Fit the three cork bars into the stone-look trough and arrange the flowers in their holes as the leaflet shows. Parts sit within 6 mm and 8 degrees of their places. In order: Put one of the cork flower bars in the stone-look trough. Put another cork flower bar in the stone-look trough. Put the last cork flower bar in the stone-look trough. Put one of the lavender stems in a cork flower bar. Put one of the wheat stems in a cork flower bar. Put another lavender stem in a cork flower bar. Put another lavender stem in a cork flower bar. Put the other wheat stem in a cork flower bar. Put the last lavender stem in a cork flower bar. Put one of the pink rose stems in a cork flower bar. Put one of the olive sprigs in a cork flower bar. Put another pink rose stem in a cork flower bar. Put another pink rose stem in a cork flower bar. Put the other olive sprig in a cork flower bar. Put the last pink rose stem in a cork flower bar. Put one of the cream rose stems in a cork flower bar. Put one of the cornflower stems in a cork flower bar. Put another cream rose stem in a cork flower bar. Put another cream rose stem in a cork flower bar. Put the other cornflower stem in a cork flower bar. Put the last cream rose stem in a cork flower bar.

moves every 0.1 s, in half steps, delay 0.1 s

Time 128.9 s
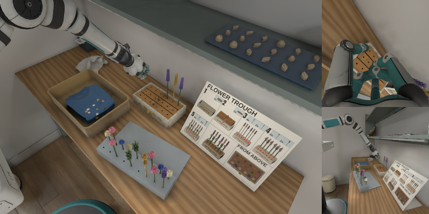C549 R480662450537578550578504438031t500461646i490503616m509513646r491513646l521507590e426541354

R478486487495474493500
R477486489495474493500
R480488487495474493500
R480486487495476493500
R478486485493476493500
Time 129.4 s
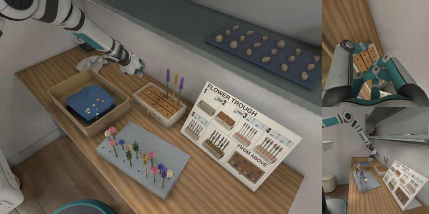C549 R474658448528579554592494461032t500460646i490503616m509513646r491513646l521507590e425534351

R478486485493476493500
R480488485491476493500
R480488483489476494500
R478488483487476494500e495486495
R482486485485478492500
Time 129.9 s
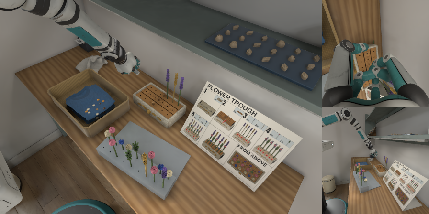C549 R468656446522581554597486483032t500460646i490503616m509513646r491513646l520507590e424529350

R477482477481472489500
R475468476480468487500
R474478470476468486500
R479482475478474487500
R483482477478476487500
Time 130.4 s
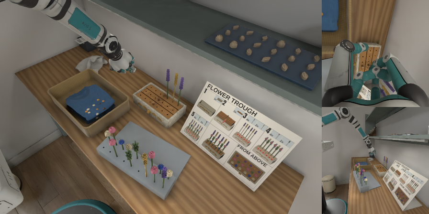C549 R462652441518588545597476507032t500460646i490503616m509513646r491513646l520507590e421525347

R483482477478476485500
R483480477476478484500
R483480475474480484500
R487478476474480484500
R487478476472482484500
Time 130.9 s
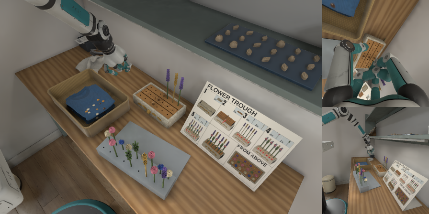C549 R458647435523593528588468534032t500460646i490503616m509513646r491513646l521507590e416521346

R488478474472484482500
R488476474472484482500
R488476474472486484500
R487474476470486484500
R490474474470486484500
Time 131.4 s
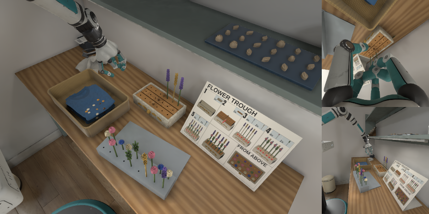C549 R455641427537593505574467558032t500460646i490503616m509513646r491513646l521507590e409519347

R489474476470488484500
R489470476470490484500
R488470474468490483500
R489470476470490486500
R489472478472492486500
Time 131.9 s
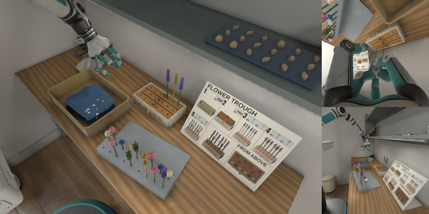C549 R452633420551584484563476574032t500460646i490503616m509513646r491513646l521507590e404520349

R493478481477494489500
R494484487485496494500
R497492492492498497500
hold
hold
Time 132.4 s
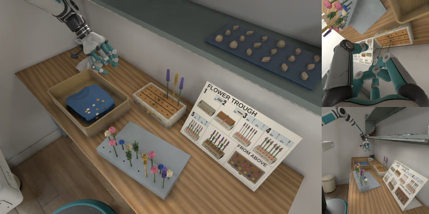C549 R451630418557579476559482579032t500460646i490503616m509513646r491513646l521507590e402521350

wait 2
R501508496e500516502
R501520496e500528502
R501530496e500538502
R500538498500500500500e499544504
R498548498e499550506
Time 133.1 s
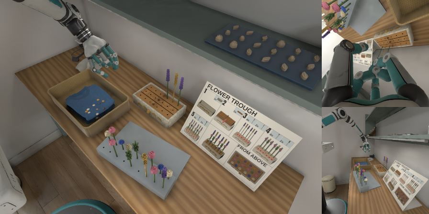C549 R451635418557579475559482579032t500460646i490503616m509513646r491513646l521507590e402529351

R498550498e499550506
R501544496e499546504
R501538496e500542502
R501536496e500542502
R501534496e500542502
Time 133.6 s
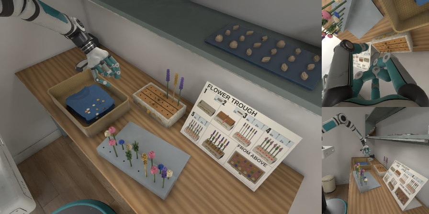C549 R451648418557579475559482579032t500460646i490503616m509513646r491513646l521507590e402538351

R500536498e500542502
R500536498e500542502
R499536496e500542502
R499540496e500544502
R500538498e500544502
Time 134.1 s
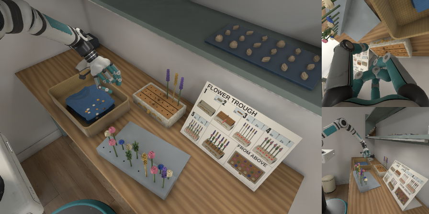C549 R451660418557579475559483579032t500460646i490503616m509513646r491513646l521507590e402552351

R500538498e500544502
R501538496e500544502
R501540496e500544502
R500538498e500544502
R500530498e500540500
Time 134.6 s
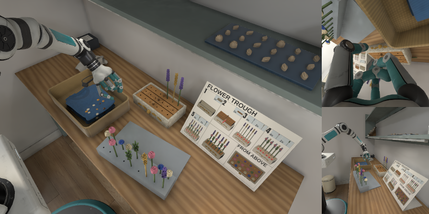C549 R451670418557579475559482579032t500460646i490503616m509513646r491513646l521507590e402561351

R499520496e498532498
R499508496
hold
hold
hold
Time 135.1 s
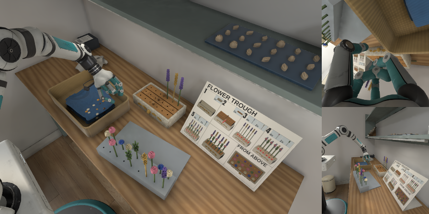C549 R451675418557579475559482579032t500460646i490503616m509513646r491513646l521507590e401567350

hold
hold
B504504500
B512513500
B523523500
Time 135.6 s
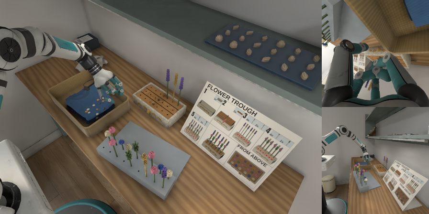C549 R451675420557579476559482579032t500460646i490503616m509513646r491513646l521507590e401567354

B532532499
B537538499
B539540499
B537538499
B531533500
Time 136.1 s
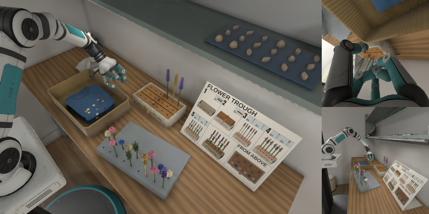C549 R451676449557579475559483579032t500460646i490503616m509513646r491513646l521507590e402567382

B523524500
B513513500
hold
hold
hold
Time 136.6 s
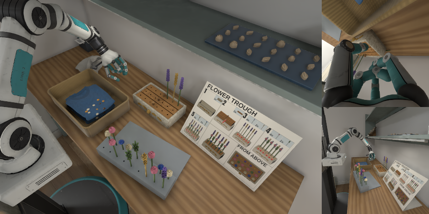C549 R451675458557579475559482579032t500460646i490503616m509513646r491513646l521507590e401566391

hold
hold
hold
hold
hold
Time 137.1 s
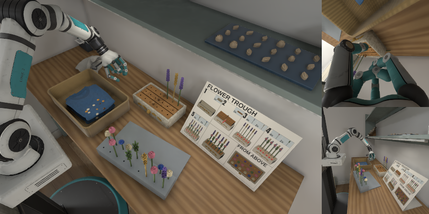C549 R451676458557579475559483579032t500460646i490503616m509513646r491513646l521507590e401567391

Rt500502502
hold
Rt500503502
Rt500505500
Rt500506500
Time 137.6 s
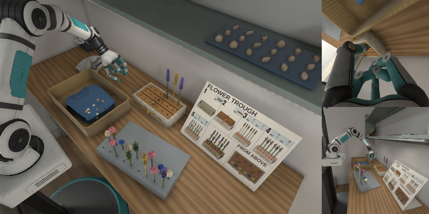C549 R451675458557579475559482579030t500463649i490503616m509513646r491513646l521507590e401567391

Rt500507499
Rt500507499
Rt500507499
Rt500506499
hold
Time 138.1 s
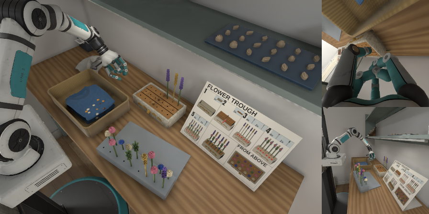C549 R451675458557579475559482579023t500474647i490503616m509513646r491513646l521507590e401567391

hold
Rt500501499
R502500498t500502499
R513506510t500502499
R527514522t500502499
R545526537t500501499
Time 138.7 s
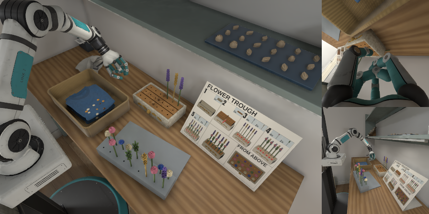C549 R453677460557579475559482579020t500477646i490503616m509513646r491513646l521507590e402569392

R560534549
R567540552t500501499
R568544548t500501499
R565546538t500501499
R561546525t500501499
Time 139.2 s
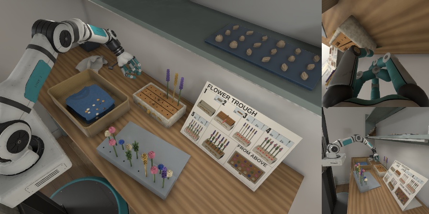C549 R470688474556579474560483579019t500479644i490503616m509513646r491513646l521507590e410588401

R545540508t500501499
R531534496t500501499
R521526491
R518520490
R509512493
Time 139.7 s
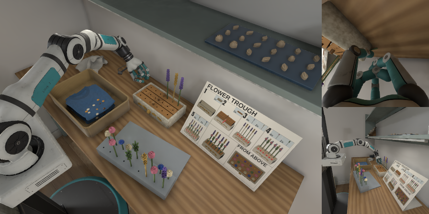C549 R480698475556579475559483579018t500481643i490503616m509513646r491513646l521507590e416602404

R503502496
hold
hold
hold
R509512495
R519526493
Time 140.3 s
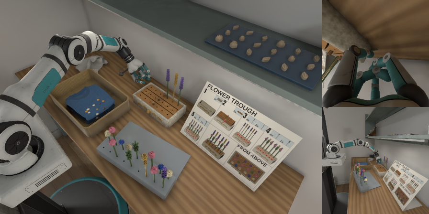C549 R481699475557579475559482579018t500481643i490503616m509513646r491513646l521507590e417603404

R521528491
R517524492
R515518492
R514516490
R511510492
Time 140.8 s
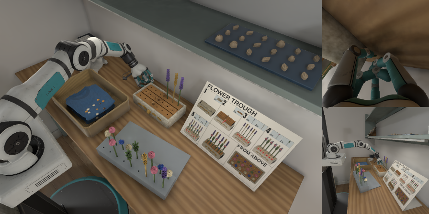C549 R486707473556579475559483579018t500481643i490503616m509513646r491513646l521507590e420609404

R507508495
R505504497
R503504494
hold
Rm501500501
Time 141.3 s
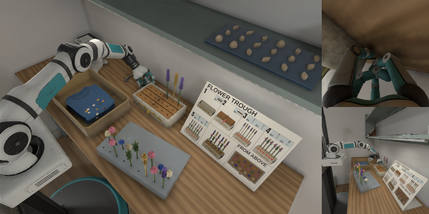C549 R488709472557579475559482579018t500481643i490503616m508513646r491513646l521507590e421610404

Rm501498501
Rm501497500
Rm502497501
Rm504498501
Rm505500501
hold
Rm505500500
R500498498m505500500
R498496498m505501501
Rm504503502
Rm503504502
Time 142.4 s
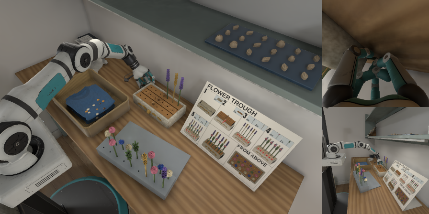C549 R488709472557579475559482579018t500481643i490503616m510511646r491513646l521507590e421610404

Rm501504502
Rm499504502
Rt500502502m499502501r502498500
Rm498498500
Rt500502502m500497500
Rt500502502m500497500r502498500
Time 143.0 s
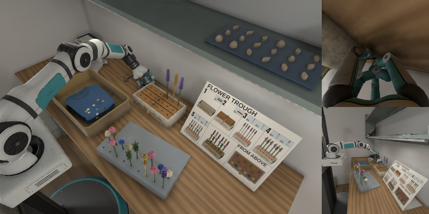C549 R488709472557579475559482579016t500482645i490503616m508514647r492511646l521507590e421610404

Rt500503501r501498500
Rt500505499m500499500r501498500
Rt500507498m500499500r501498500
Rt500507497r502498500
Rt500507497m500499500r502497499
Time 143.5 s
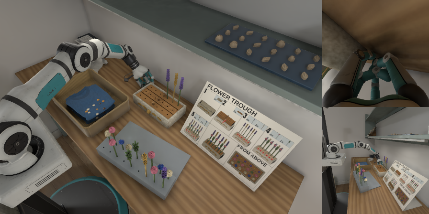C549 R488709472557579475559482579008t500490644i490503616m508512647r493509647l521507590e421610404

Rt500509495r502497499
Rr502496498
Rr502494497
Rt500505497
hold
R498496500t500504498
